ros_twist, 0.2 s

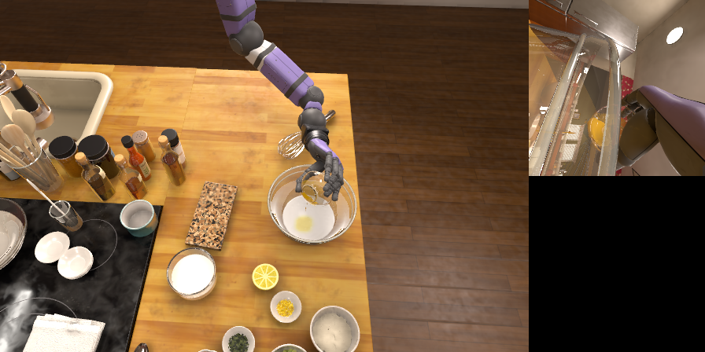R 492 271 175, 88 -46 -10, 45 78 44, 77, tips 16 2 122, 22 100 120, 4 87 123, -12 89 120, -28 90 104. Camera 949 177 933, -55 -3 -84, -5 100 -1

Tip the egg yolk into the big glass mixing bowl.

twist: {linear: {x: -0.005, y: 0.005, z: 0.003}, angular: {x: -0.10, y: -0.12, z: 0.00}}
gripper: {position: 0.061}
thumb: {thumb_x: 0.000, thumb_y: 0.000, thumb_z: 0.000}
index: {index_x: 0.000, index_y: 0.000, index_z: 0.000}
middle: {middle_x: 0.000, middle_y: 0.000, middle_z: 0.000}
ring: {ring_x: 0.000, ring_y: 0.000, ring_z: 0.000}
little: {little_x: 0.000, little_y: 0.000, little_z: 0.000}
